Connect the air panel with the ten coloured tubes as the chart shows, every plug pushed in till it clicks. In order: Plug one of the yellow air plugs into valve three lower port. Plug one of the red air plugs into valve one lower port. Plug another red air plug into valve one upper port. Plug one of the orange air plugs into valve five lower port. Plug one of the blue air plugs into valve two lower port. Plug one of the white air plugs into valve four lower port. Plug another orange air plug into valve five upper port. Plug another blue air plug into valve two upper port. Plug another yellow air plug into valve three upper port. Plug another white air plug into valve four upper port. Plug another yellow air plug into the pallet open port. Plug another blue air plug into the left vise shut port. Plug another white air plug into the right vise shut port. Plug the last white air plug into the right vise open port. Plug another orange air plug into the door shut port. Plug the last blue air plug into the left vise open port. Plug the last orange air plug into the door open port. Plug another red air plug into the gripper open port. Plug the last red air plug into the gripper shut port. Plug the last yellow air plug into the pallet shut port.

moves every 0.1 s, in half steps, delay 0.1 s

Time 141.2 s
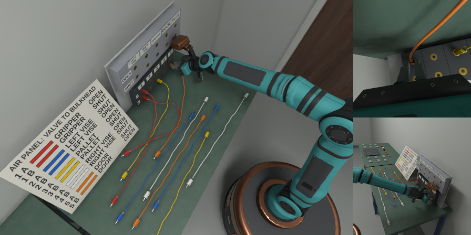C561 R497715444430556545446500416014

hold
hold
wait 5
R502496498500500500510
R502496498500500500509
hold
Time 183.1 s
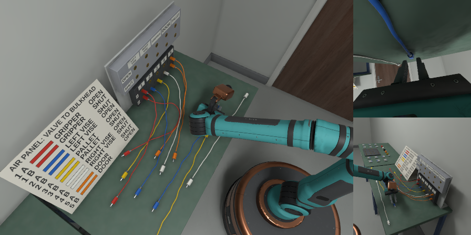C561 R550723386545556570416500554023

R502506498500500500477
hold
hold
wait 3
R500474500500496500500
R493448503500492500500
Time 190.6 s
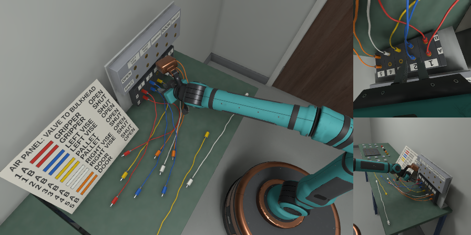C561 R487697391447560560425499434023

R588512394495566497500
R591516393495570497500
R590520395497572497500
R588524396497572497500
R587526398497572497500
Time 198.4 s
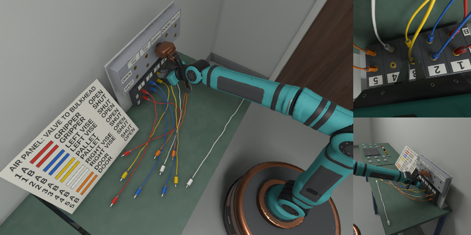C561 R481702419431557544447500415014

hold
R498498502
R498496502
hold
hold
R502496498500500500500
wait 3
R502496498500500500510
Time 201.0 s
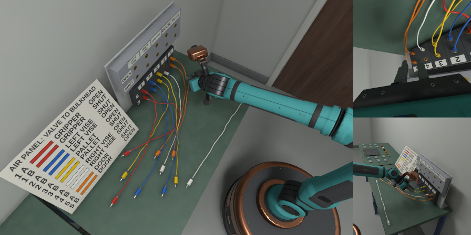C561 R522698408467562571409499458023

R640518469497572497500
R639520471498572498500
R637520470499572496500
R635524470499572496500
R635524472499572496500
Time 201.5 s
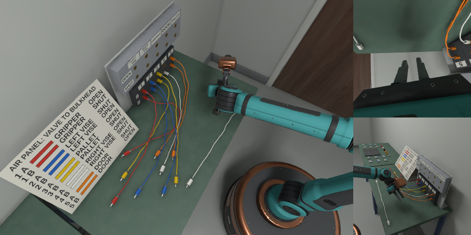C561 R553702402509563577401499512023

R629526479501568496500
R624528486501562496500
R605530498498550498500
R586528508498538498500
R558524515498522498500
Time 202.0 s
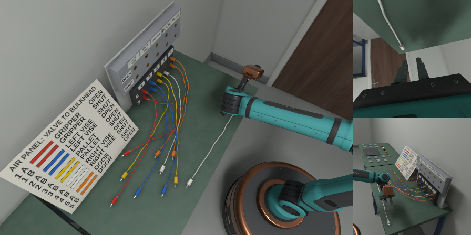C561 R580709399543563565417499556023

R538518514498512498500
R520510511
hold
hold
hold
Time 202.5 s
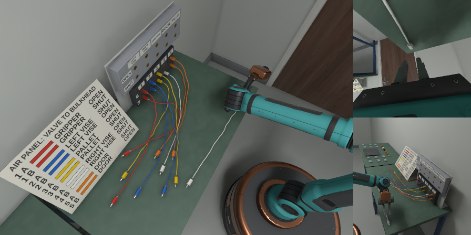C561 R587712401548563561422500562023

R503516503505496497500
R508536510510490494500
R512552513512488490500
R512552513510490492500
R507544508507494495500
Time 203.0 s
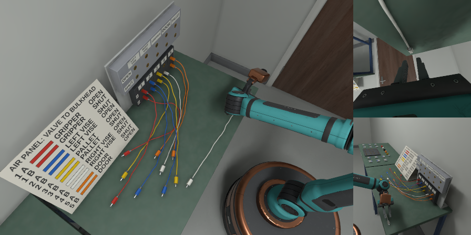C561 R588719403548557567418500558023

R503532503
R502518498
R502506498500500500477
hold
hold
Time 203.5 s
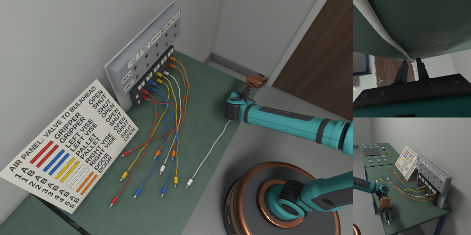C561 R588724404547555569417500556015

hold
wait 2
R496472499500496500500
R487444503500490500500
R461422508498472502500
R433420514497456503500
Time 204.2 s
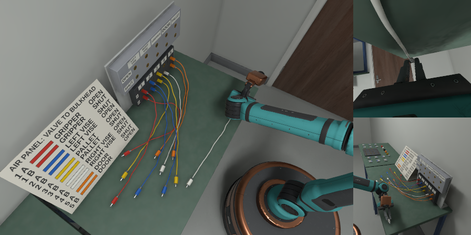C561 R585717405542556571414501550014

R410434519495440505500
R397450523495432505500
R391464523493428505500
R386472525495428503500
R382476524495428503500
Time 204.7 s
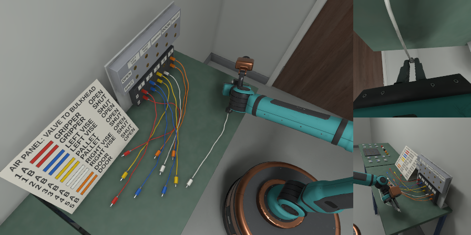C561 R563706410502561580400501502014

R380478525497428503500
R380482523498430502500
R382484524500432502500
R389488521501440504500
R399488521503448505500
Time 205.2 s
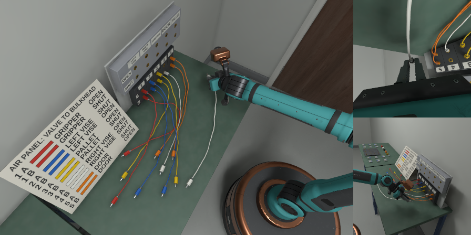C561 R535703416462562568413500451014

R406490519505454505500
R412492518505458505500
R414494520505460505500
R414494520505462507500
R409496523505464507500
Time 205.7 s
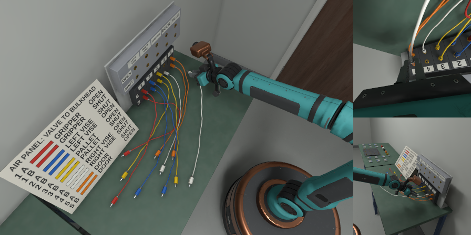C561 R515701420440559554433500426014

R407498525505468507500
R416502527503476505500
R431504524503484505500
R451504520502490502500
R468502514
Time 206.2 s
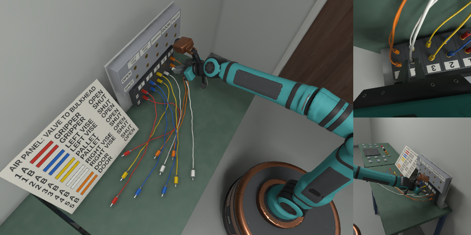C561 R497702426429555544447500415014

R484498509
hold
hold
R500498498
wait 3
R493496505
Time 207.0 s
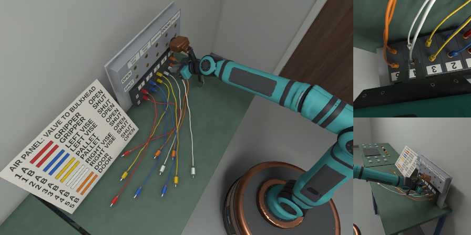C561 R495702428429555543448500415014

R484496509500498500500
R479496512
R483496511
R489496506500500502500
R493496505
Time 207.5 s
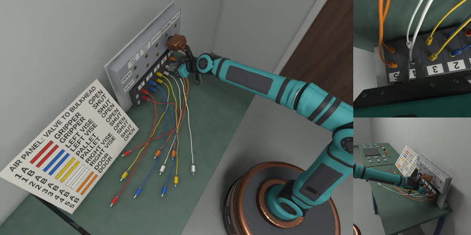C561 R491702430429556543449500414014

R495496503502500502500
hold
hold
hold
R495496503
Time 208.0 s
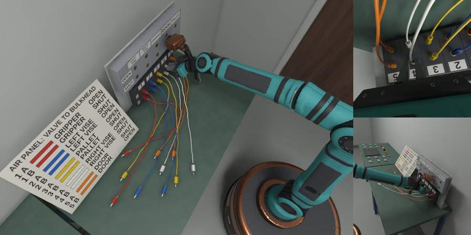C561 R491702430428555542449500414014

R490496506
R486496509
R481496510
R481498512
R483498511
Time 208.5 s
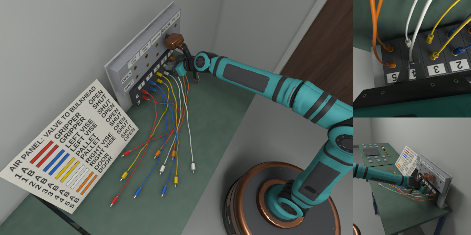C561 R489702431429556542449500414014

hold
hold
R490496506
R496496501
hold
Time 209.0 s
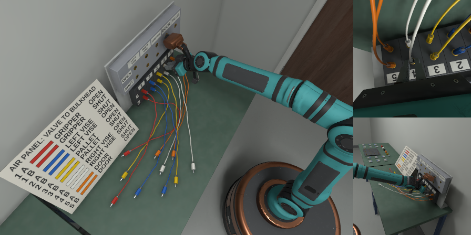C561 R489702431429556542449500414014

R496496501
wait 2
R498496500
R500498500500500502510
R500498500500500500509
hold
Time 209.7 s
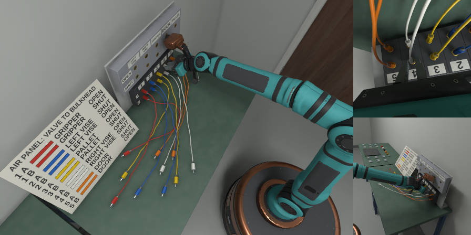C561 R489702432429556542449499414023

R503496497
R503492497
R508480493502500502500
R511468486502498502500
R518460455500484498500
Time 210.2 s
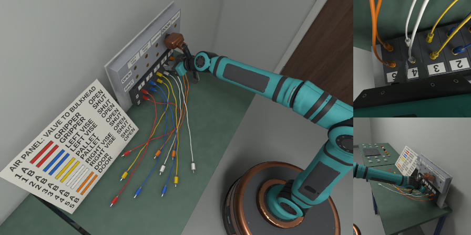C561 R490700431428555542449500414023

R519464420499466496500
R519476385498448491500
R517488365496438489500
R516496352497430487500
R516502348496428489500
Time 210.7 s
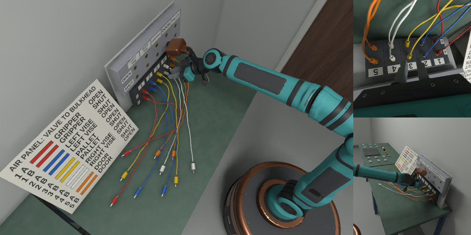C561 R494695406422561513485501401023

R515508348498428489500
R515512348498428489500
R515514348501426488500
R515516348502426490500
R515520346502426490500
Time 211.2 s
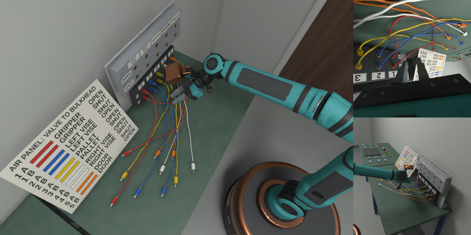C561 R497698372432567471540501408023

R515520348502428490500
R515522348504428491500
R515524348504426493500
R515526346506426493500
R515526348506428493500
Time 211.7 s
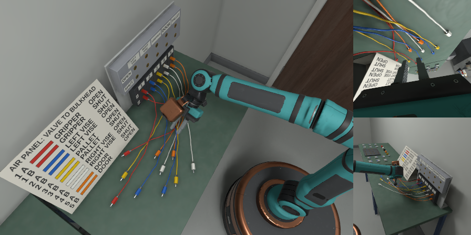C561 R499704337461573444583501445023

R513526353505436495500
R511528365503444497500
R508528387503456497500
R503524409502470498500
R502520435500482498500
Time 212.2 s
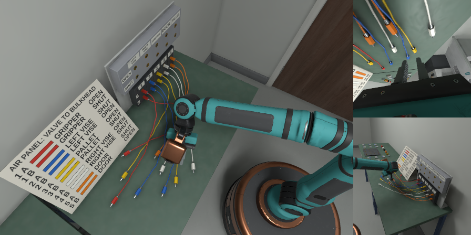C561 R501710308488576437598500482023

R500514455
R501508478
hold
hold
hold
R502516492500496500500
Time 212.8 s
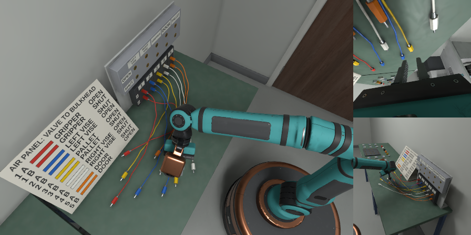C561 R501712302491576436599500485023

R501534486502492500500
R500550482502490500500
R499552484502490500500
R503542488
R503530495
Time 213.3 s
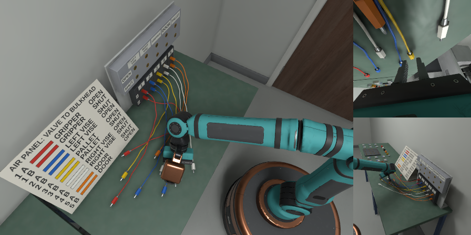C561 R500723299495577436600500492023

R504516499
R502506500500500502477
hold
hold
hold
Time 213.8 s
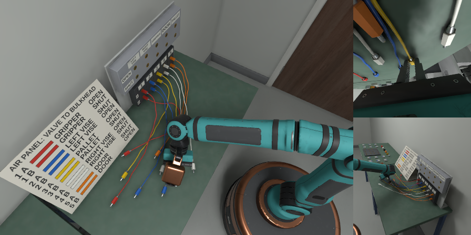C561 R501725299495577436600500492014

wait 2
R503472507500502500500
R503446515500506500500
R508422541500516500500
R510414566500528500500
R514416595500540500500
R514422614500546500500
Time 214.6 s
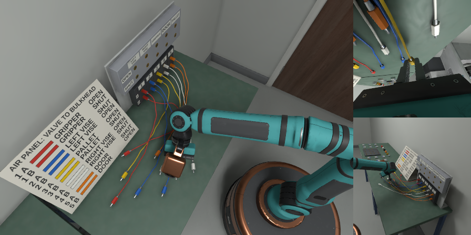C561 R501711307487577437598500480015

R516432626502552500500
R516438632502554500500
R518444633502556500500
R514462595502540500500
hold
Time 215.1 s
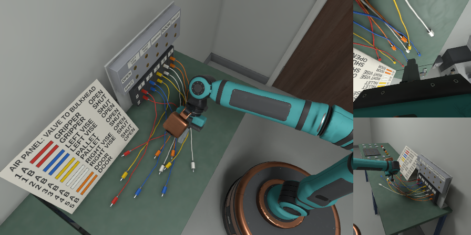C561 R505697336463577447582500442000

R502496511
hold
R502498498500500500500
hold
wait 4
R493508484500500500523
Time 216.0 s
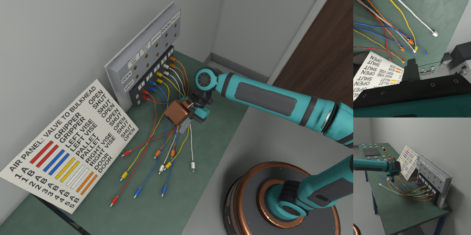C561 R505696339461577449579500439000

R485522466500502500500
R477538446
R471544436500504502500
R470548432500504502500
R469546434
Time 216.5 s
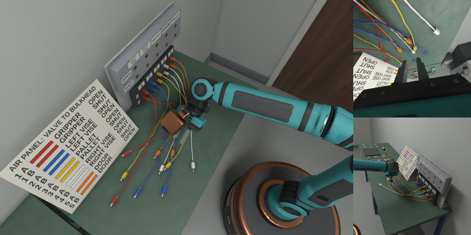C561 R500703330460577450578500437023

R476540442500502500500
R480532453500504500500
R487522464
R491514476
R497506487
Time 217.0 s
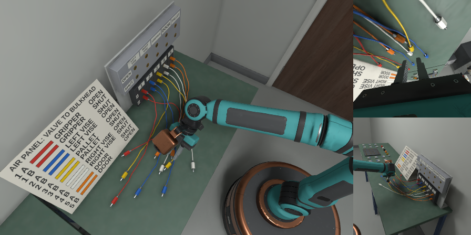C561 R495712318459577451576500436023

R499502496
hold
hold
R497516493
R492534488500498502500
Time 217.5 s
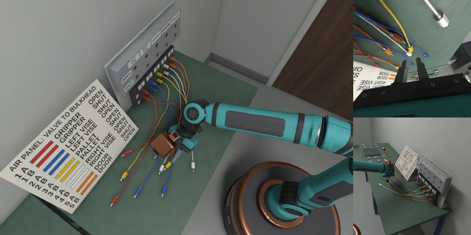C561 R494713317459577451576500435023

R489550485
R490550488500496500500
R496540491
R499526496
R502512498
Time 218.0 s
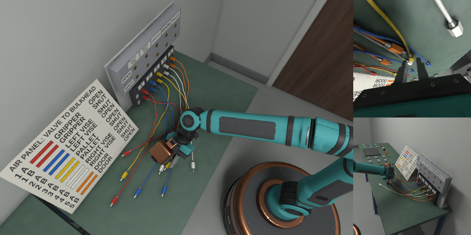C561 R492723314460577450578500437023

R502502500500500502477
hold
hold
hold
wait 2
R504484501
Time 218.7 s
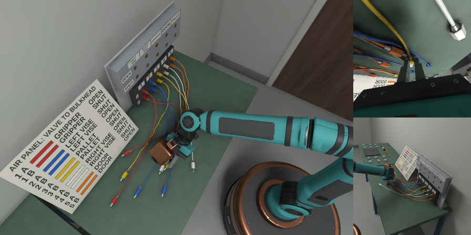C561 R492724314459576450578500437013

R504470501
R505458503
R505456503
R505464503
R504476501
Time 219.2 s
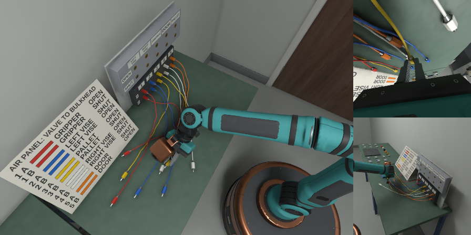C561 R493717315459576450578500437013

R502488500
hold
hold
R506480520500508500500
R511462543500514500500
R518444578500524500500
